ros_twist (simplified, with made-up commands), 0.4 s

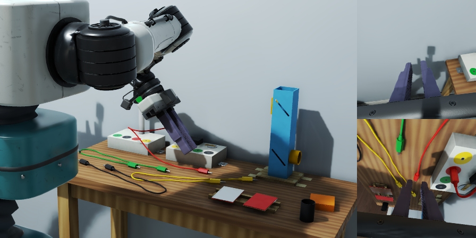R 540 -157 64, -1 -64 -77, 100 -1 0, 20. L 588 310 185, 76 -3 -65, -4 -100 0, 20. Base. Camera -644 -724 493, 86 44 -26, 46 -89 2

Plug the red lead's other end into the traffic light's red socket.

right_twist: {linear: {x: 0.003, y: -0.028, z: -0.035}, angular: {x: 0.00, y: 0.00, z: -0.09}}
right_gripper: {position: 0.020}
left_twist: {linear: {x: 0.000, y: 0.000, z: 0.000}, angular: {x: 0.00, y: 0.00, z: 0.00}}
left_gripper: {position: 0.020}
cmd_vel: {linear: {x: 0.000, y: 0.000}, angular: {z: 0.000}}
